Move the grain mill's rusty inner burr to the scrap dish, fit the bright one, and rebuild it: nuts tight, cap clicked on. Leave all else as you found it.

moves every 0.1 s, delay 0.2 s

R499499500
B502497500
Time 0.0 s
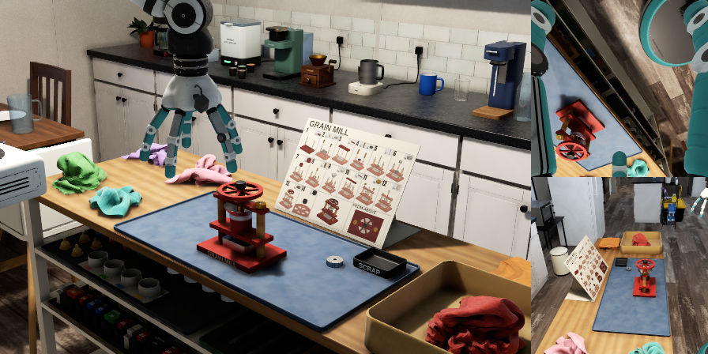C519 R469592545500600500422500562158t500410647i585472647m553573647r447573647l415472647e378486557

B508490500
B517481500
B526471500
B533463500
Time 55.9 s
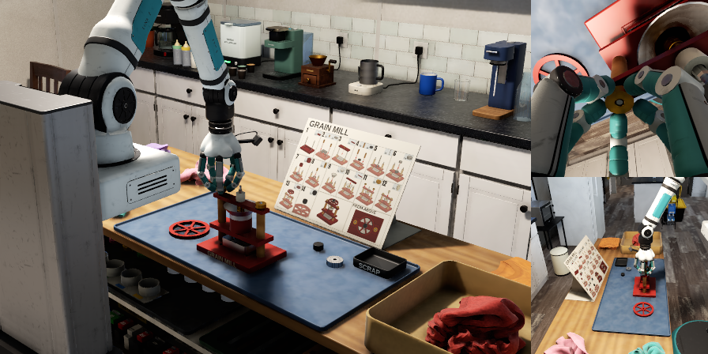C519 R472654671500600500440500420029t500478646i521493645m513518645r486518645l479493646e448508618

hold
Ri500500501
Ri501500500
Rr500501500
Rm500501500
R500499499500508500500
R500499499500529500500
R500499499500547500500
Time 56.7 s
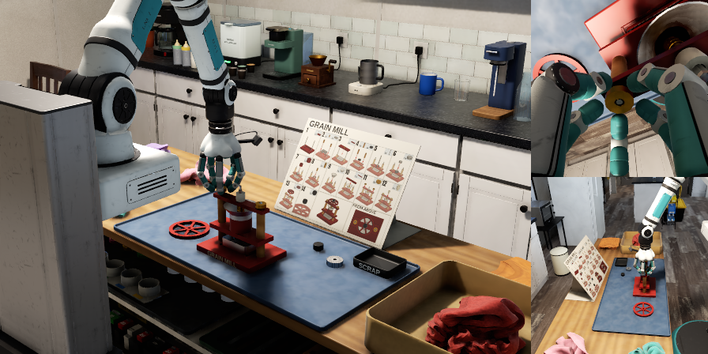C519 R472654671500600500440500420033t500475647i524492646m515520646r485520646l477493646e448508618

R500499498500553500500
R500499498500554500500
R500499498500555500500
R501499499500554500500
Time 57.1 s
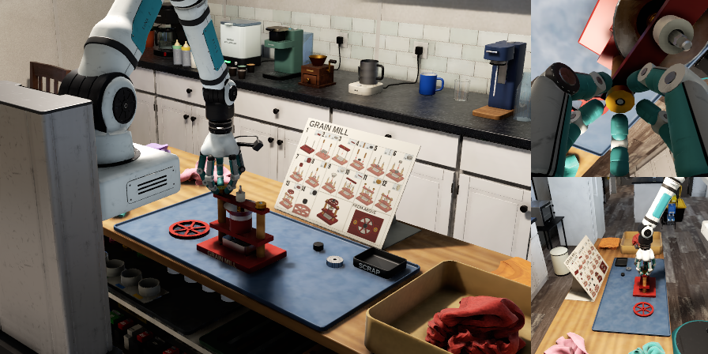C519 R472654671500600500403500475034t500475647i524492646m515521647r485520646l477493646e448508618

R501499499500553500500
R500499499500552500500
R500499498500552500500
R500499498500552500500
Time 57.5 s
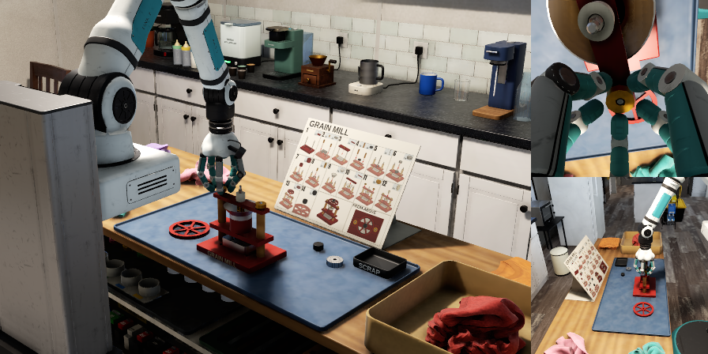C519 R472654671500600500410500544034t500475647i524492646m515521647r485520646l477493646e448508618

R500499498500552500500
R500499499500552500500
R500499499500551500500
R500499499500551500500
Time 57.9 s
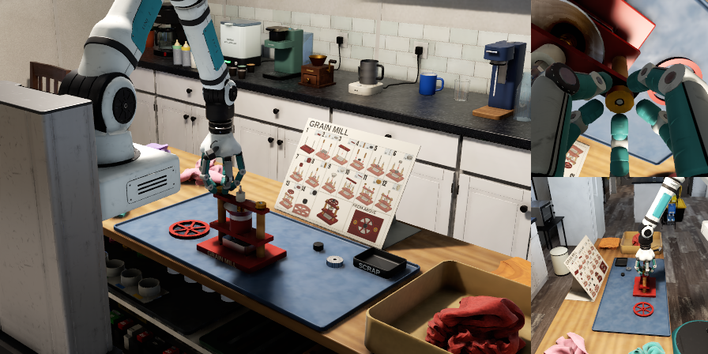C519 R472654671500600500475500597034t500475647i524492646m515521647r485520646l477493646e448508618

R500499498500552500500
R500499498500552500500
R501499499500552500500
R501499499500552500500
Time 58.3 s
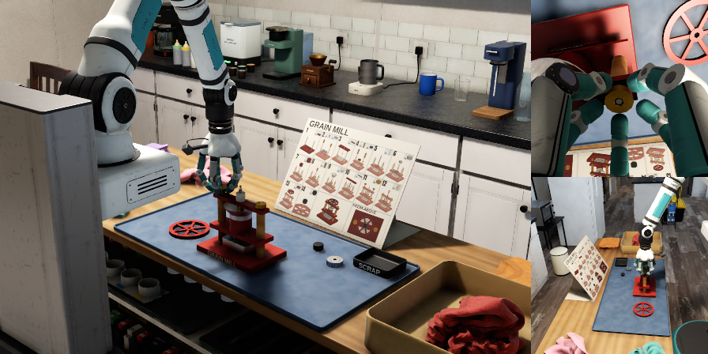C519 R472654671500600500540500592034t500475647i524492646m515521647r485520646l477493646e448508618

R500499498500552500500
R500499498500553500500
R500499499501554500500
R500499499501555500500
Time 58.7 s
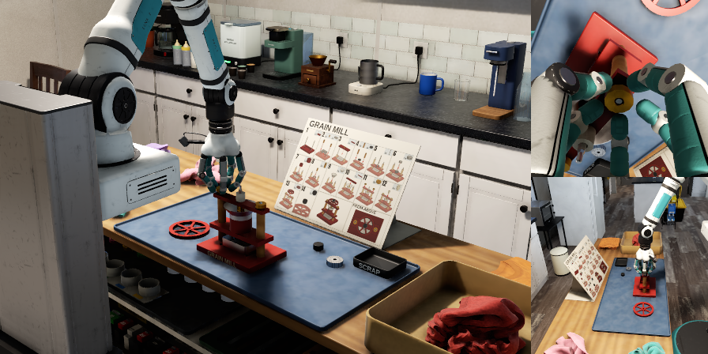C519 R472654671500600499596500529034t500475647i524492646m515521647r485520646l477493646e448508618

R500499498500555500500
R500499498500554500500t500501500m500499500
R500499499500554500500t500504500i497501500m498497500r502497500l503501500
R500499499500554500500t500505500i496501500m497496500
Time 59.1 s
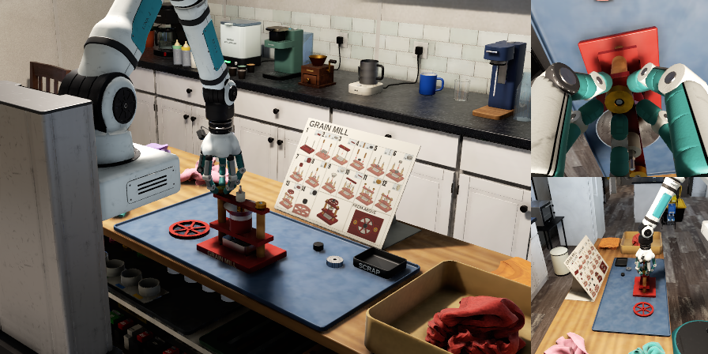C519 R472654671500600500591500459034t500475647i524492646m515521647r485520646l477493646e448508618

R500499499500539500500t500505500m497496500r502497500l504501500
R500499498500517500500t500505500i496501500m497496500r503496500l504501500
Rt500500499i496502501m500499500
Rt500499499i496502500r499500500l504501500
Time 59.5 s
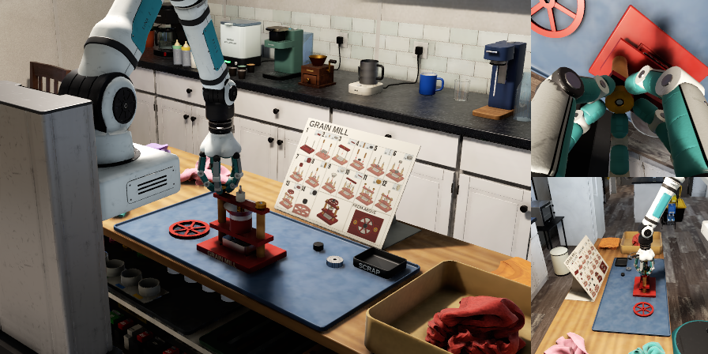C519 R472654671500600500542500409027t500480647i521493646m513517647r487518646l480493646e448508618

Rt500503499i499501499m498497499r501498499l501500500
Rt500511496i490503494m492489494r507490494l510504495
Rt500517492i481506488m486482488r513483488l519507488
R501500498t500520489i476508484m484478483r515479484l524508484
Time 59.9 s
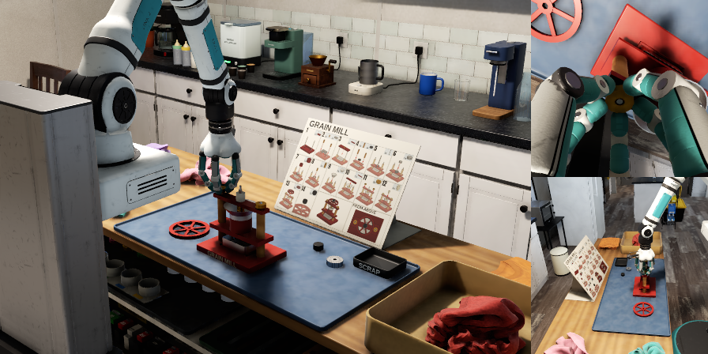C519 R472654671500600500539500408023t500481647i518494646m512516647r489516646l482494646e448508618

hold
R501499498r514480485l522508485
Rm486479484
hold
R501499498500493500500
R501499498500473500500
R501499498500455500500
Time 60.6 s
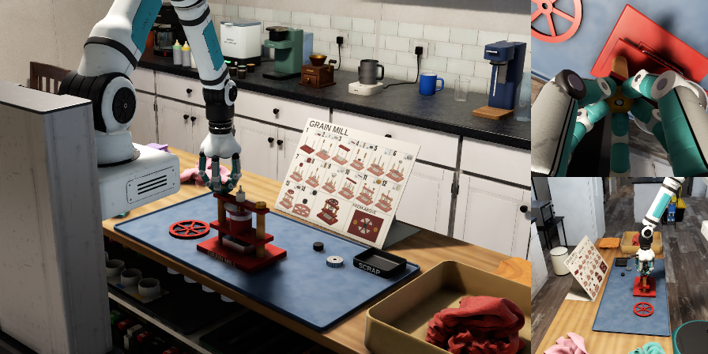C519 R472654671500600500540500408021t500481647i517494646m510515646r489515646l483494646e448508618

R501499498500447500500
R501499498500445500500
R501499498500444500500r513480486
R501499498500444500500
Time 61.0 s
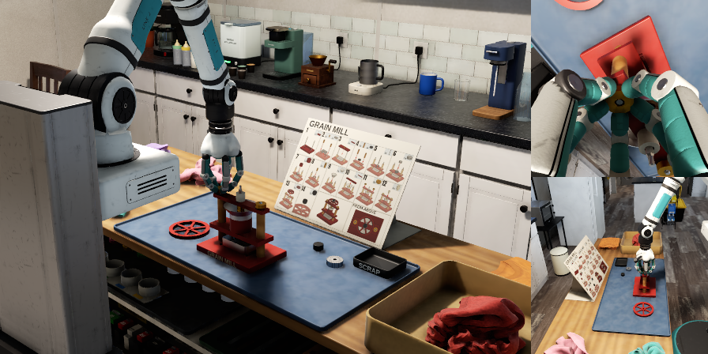C519 R472654671500600500587500450021t500481647i517494646m510515646r489515646l483494646e448508618

R501499498501445500500
R501499498501445500500
R501499498500446500500t500519489i477506485m488478484l522510485
R501499498500447499500
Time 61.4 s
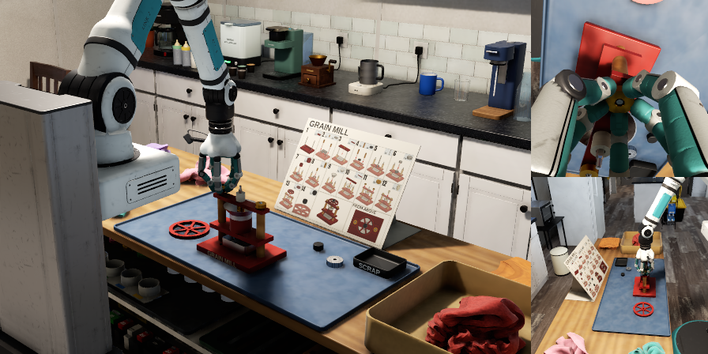C519 R472654671500600500596500528021t500481647i517495646m510516646r489515646l484493646e448508618

R501499498500447499500
R501499499500447500500m489477484l521511485
R501499499500448500500
R501499499500448500500
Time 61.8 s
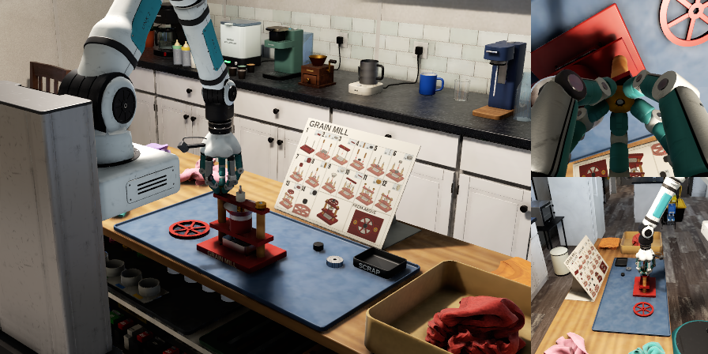C519 R472654671500600500548500588021t500482647i517495646m510516646r489515646l484493646e448508618

R501499499500448500500
R501499498500448500500
R500499498501448500500
R500499498501448500500
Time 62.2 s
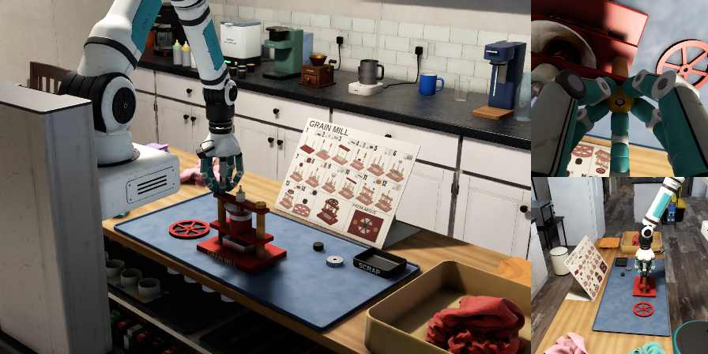C519 R472654671500600500474500597021t500482647i517494646m511515646r489515646l484494645e448508618

R500499498500448500500
R500499498500448500500
R500499498500447500500
R500499498500446500500
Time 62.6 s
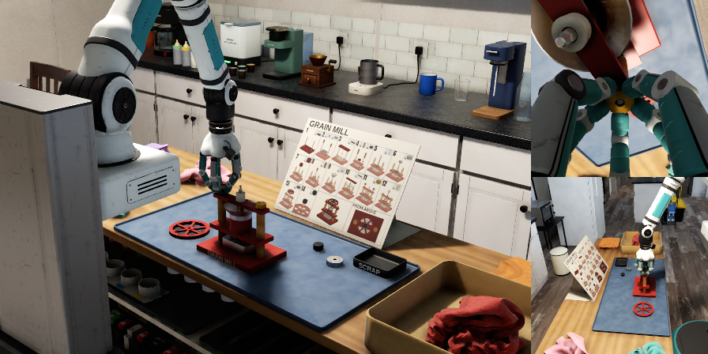C519 R472654671500600500410500543021t500482647i517494646m511515646r489515646l483494646e448508618

R500499498500446500500
R500499498501446500500
R500499498501446500500
R501499498500446500500
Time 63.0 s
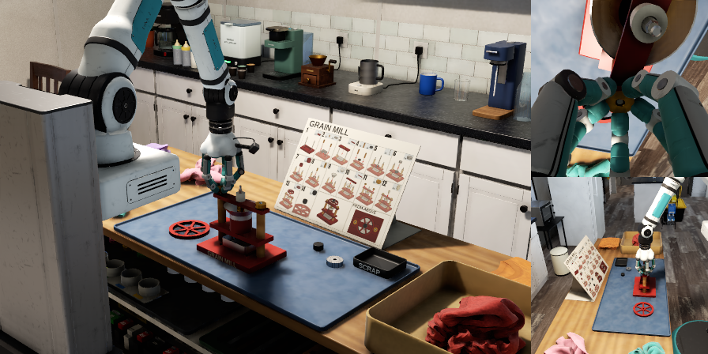C519 R472654671500600500403500475021t500482647i517494646m511515646r490516646l483495646e448508618

R501498498500459500500r510478486l522507485
R500496498500481500500i479510486m485480485r509477486l523505485
hold
Ri480512486m484481485r508477486l524504485
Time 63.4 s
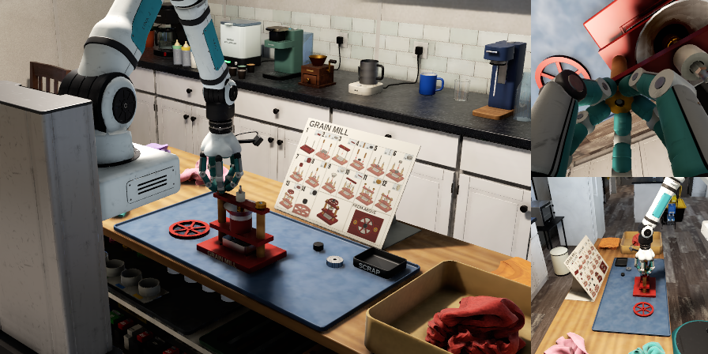C519 R472654671500600500439500421021t500482647i516491645m513513646r492517646l482497645e448508618

R501498499500500500500
hold
hold
R500492500500502500500i480512486r508476486l524504485
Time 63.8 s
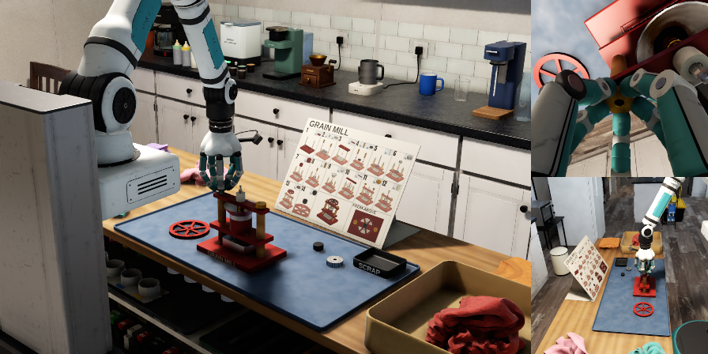C519 R472653671500600500440499420021t500482647i516492646m512514646r491516646l482496646e448507617

R500481503500506500500
R500481517501518500500
R501491536500534500500
R501502546500545500500m486480486r510477485l525505484
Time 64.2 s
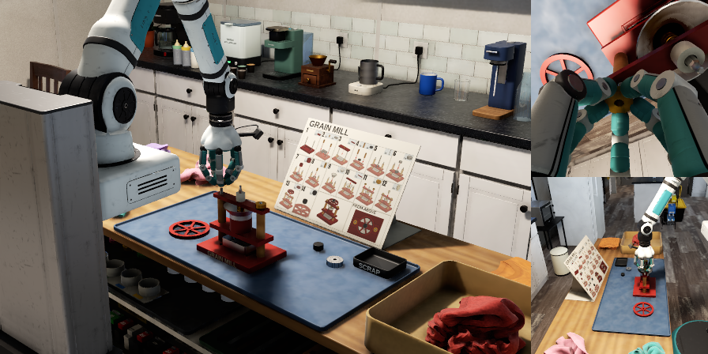C519 R472648673500600500434500424021t500482647i516494645m511514646r489516646l482495646e447506616

R501508544500550500500
R501513537500551500500
R501517530500551500500
R501523524501551500500
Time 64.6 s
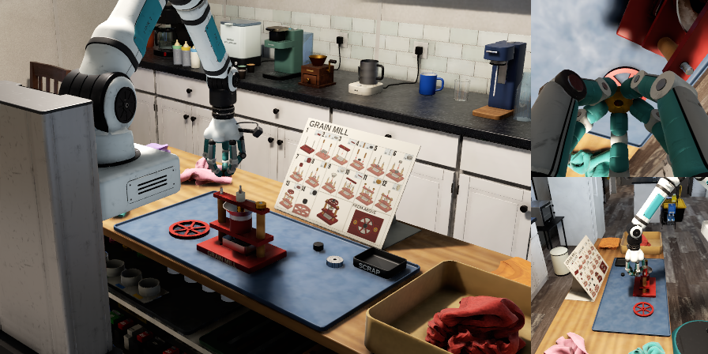C519 R473650691500600499402500481021t500482647i516494645m510515646r488515646l482494646e447513624

R500529518501551499500
R500533512501552499500
R500537507501553500500i481510487m488480485r511477484l525506483
R501540505501553500500
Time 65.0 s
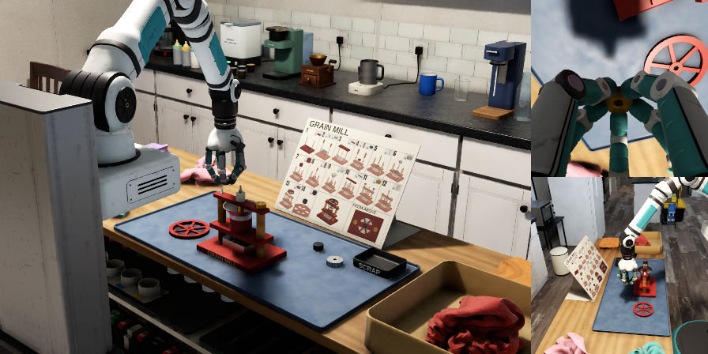C519 R473662701500600499415500553021t500482647i516494645m510515646r488515646l482494646e448525633

R501544503500553500500
R500544502500550500500
R500541500501540500500
R500533499501527500500
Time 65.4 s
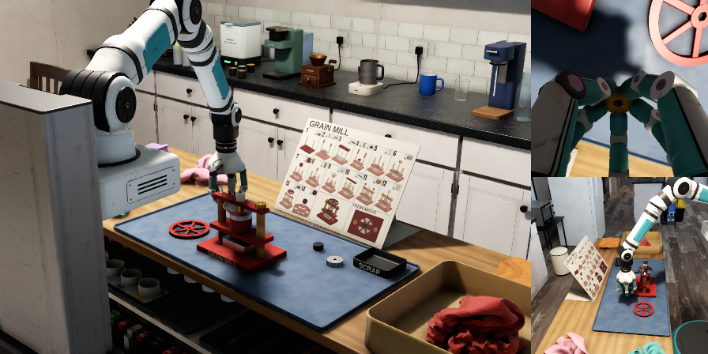C519 R473680704500600499478501597021t500482647i516494645m510515646r488515646l482494646e450538640

R500522498501515500500
R500513499501506500500t500512494i489506493m493487493r507485492l516504491
Rt500502499i498501499m499498499r501497499l503501499
Rt500499500i501500500m500501500r500501500l499500500
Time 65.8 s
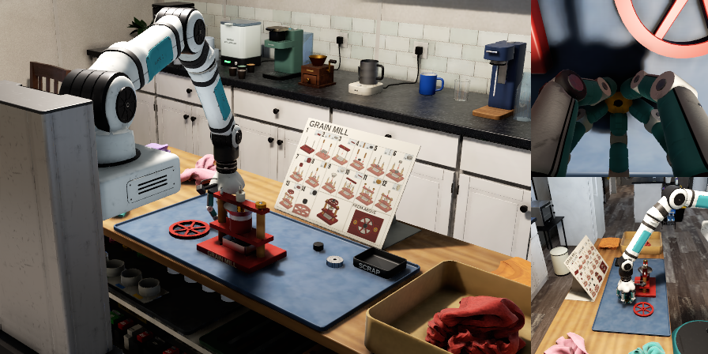C519 R473693704500600500513500599021t500482647i516494645m510515646r488515646l482494646e452550643

hold
Rt500500499m500500499r499500499
Rt500499499i501500499m501500499r499500499l500500499
Rt500496500i504499500m503503500r497503500l497499500
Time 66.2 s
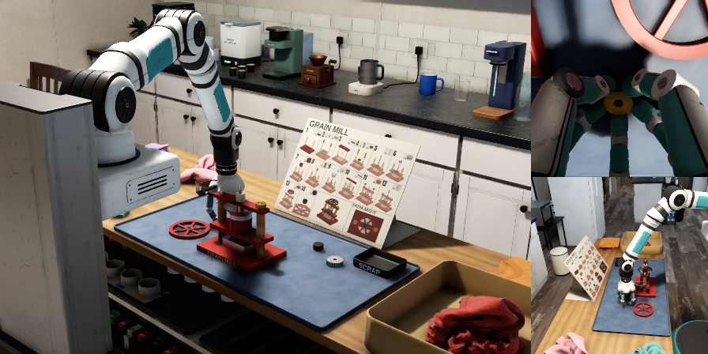C519 R473694704500600500513500599025t500480647i517493646m510517647r487517647l480493647e452551644

Rt500492500i508498500m505506500r496506500l493497500
Rt500494500i508498501r497505500l493498500
Rt500497500i505499501m503503500r499502500l497499500
hold
Rt500501500
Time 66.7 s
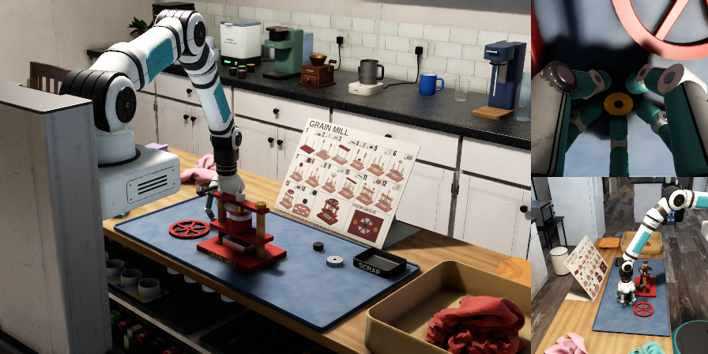C519 R473694704500600500513500599038t500472647i525491646m515522646r484522646l474491646e452551644

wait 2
R500485498500502500500
R501470498500506500500t500498500i502500500m501501500r499502500l498500500
R501456497500516500500
R502449493500527500500l499500500
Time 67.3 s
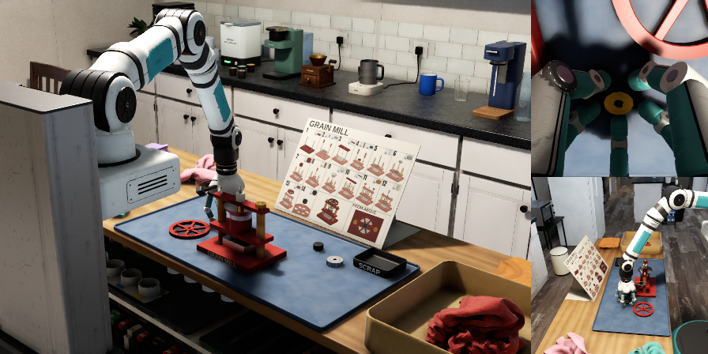C519 R473690704500600500515500599038t500473647i526491646m516522646r484522646l474491646e451546642

R505445489500537500500
R507446485499543500500
R509448479499547500500
R511452474500551500500
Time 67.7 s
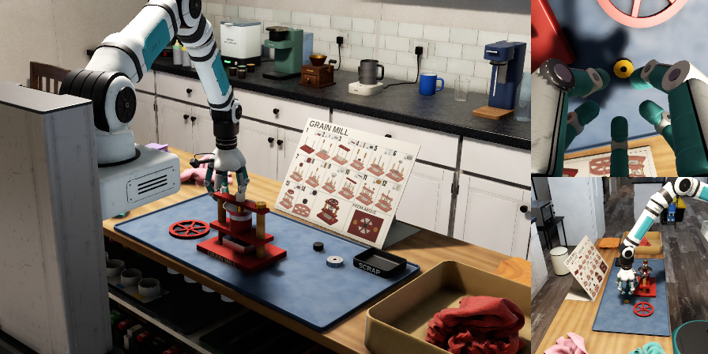C519 R474671702500600501549499587042t500471647i527491646m517523646r483523646l473491646e450533637

R514458468500553501500
R516464463499553501500
R518470460499553500500
R519475457499553500500
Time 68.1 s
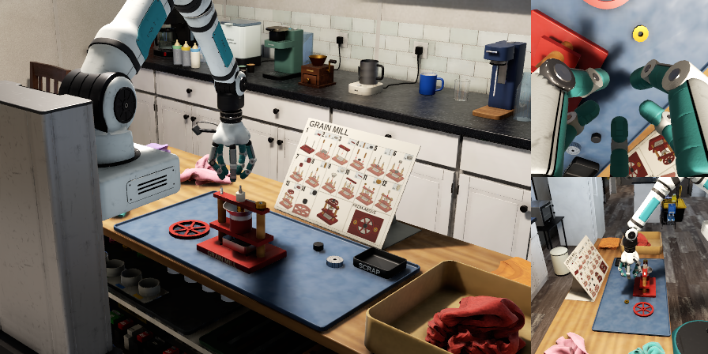C519 R479649690500600501597500522042t500471647i527491646m517523646r483524646l473491646e450512622

R520480454500554500500
R521484451500553500500
R522490450499551500500
R522497449499548500500
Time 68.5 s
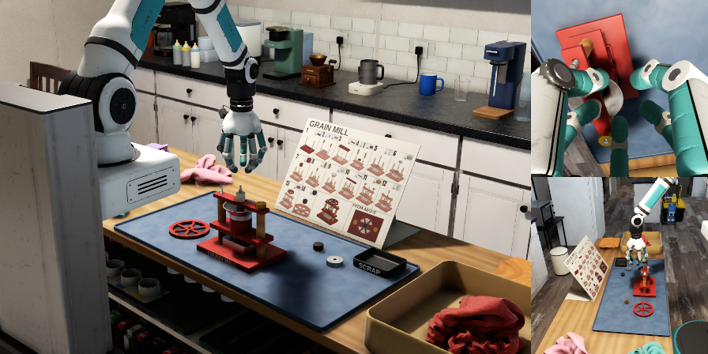C519 R486640674500600500589500455042t500471647i527491646m517523646r483524646l473491646e451504612

R520510453499543500500
R517522460500537500500
R511528475500527500500
R505526488500517499500
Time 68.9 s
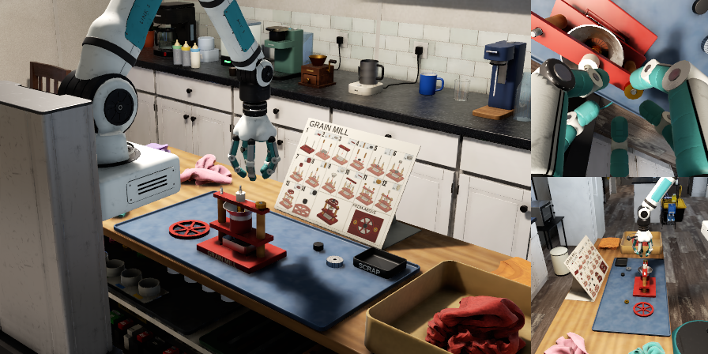C519 R496641651500600500532500405042t500471647i527491646m517523646r483524646l473491646e456500601

R501516496499509499500
hold
R499499499500500500500
hold
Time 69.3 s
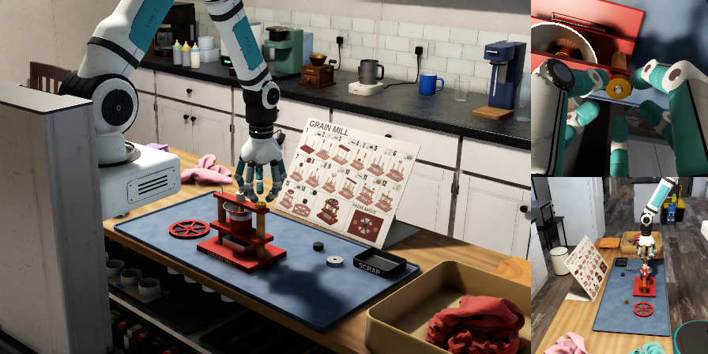C519 R498650646500600500509500400042t500471647i527491646m517523646r483524646l473491646e460503604

hold
R501506499
R501512499
R500512499
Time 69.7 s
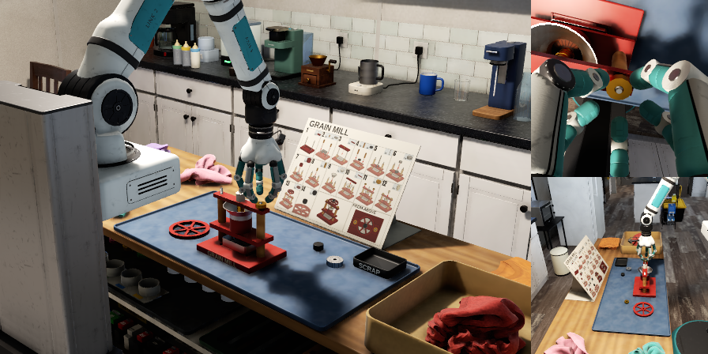C519 R498650646500600500509500400042t500471647i527491646m517523646r483524646l473491646e460504604

R500509499
R500504499
hold
hold
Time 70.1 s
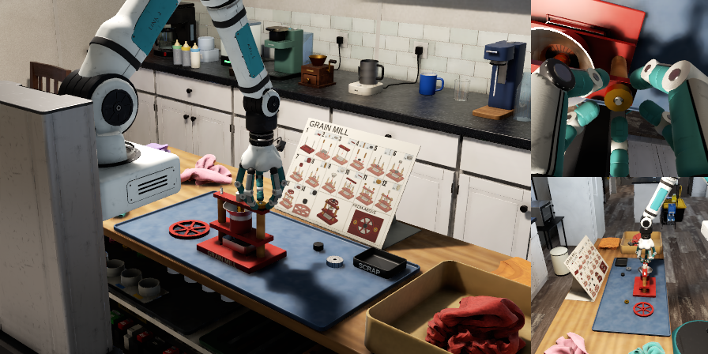C519 R498655646500600500509500400042t500471647i527491646m517523646r483524646l473491646e462506606

Rt500504500i497501500m498498500r502497500l503501500
Rt500505500i496501500m498497500r503496500l504501500
Rt500505500i496501500m498497500l504501500
Rt500505500i496501500m498496500r503496500l504501500
Rt500505500i496501500m498496500r503496500l504501500
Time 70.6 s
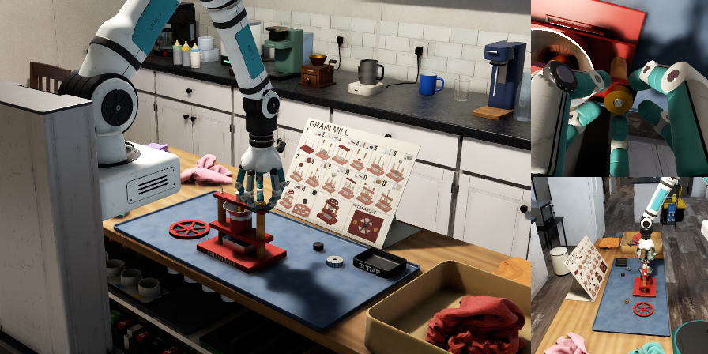C519 R498655646500600500509500400037t500474647i526492646m515522646r484522647l475492646e462506606

Rt500505500i496501500m497496500r503496500l504501500
Rt500501500i495501500m497496500r503496500l505501500
R500500498t500500499i495502500m497496500r503496500l505502500
R500500498i495502500m499500500r500500499l501500500
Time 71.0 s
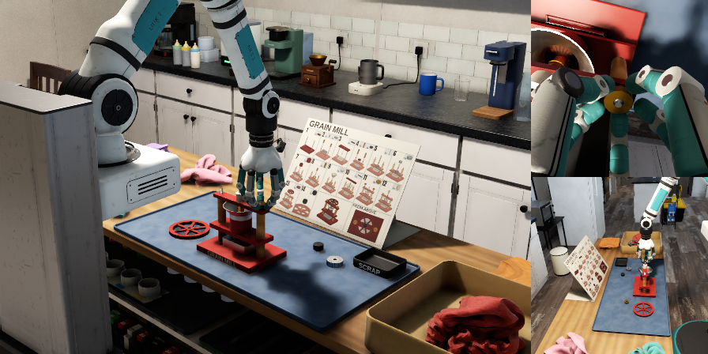C519 R498655646500600500509500400027t500479647i521493647m513517646r487517647l479493647e462506606

Rt500502499i499500499m499499499r501498499l502501499
Rt500509496i491503494m493492494r507491494l511504494
Rt500514494i484505490m489485490r512484490l519507490
R500499499500488500500t500514493i483506490m489485490r512484489l519507489
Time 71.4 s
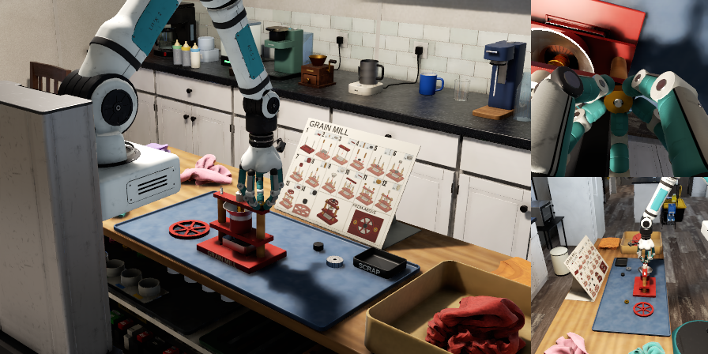C519 R498655646500600500509500400025t500479647i518494647m512516647r488516647l480493647e462506606

R500499499500466500500
R500499499500451500500r510484490
R500499498501446500500i483505490m489484490r511483489l519508489
R500499498501446500500t500515492i480506488m488482488r513481487l521509487
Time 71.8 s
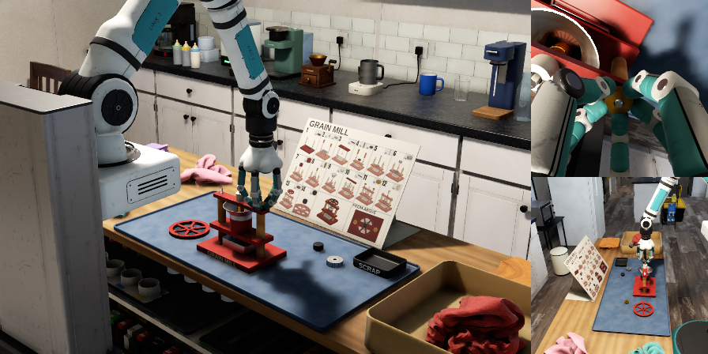C519 R498655646500600499540500409022t500481646i517495646m511515646r489515646l482493646e462506606

R500499498500446500500t500517490i478506486m487480485r514480485l523510484
R500499498500446500500t500518490i477507485m486479485r514479485l524510484
R500499498500447500500
R501499498500448500500
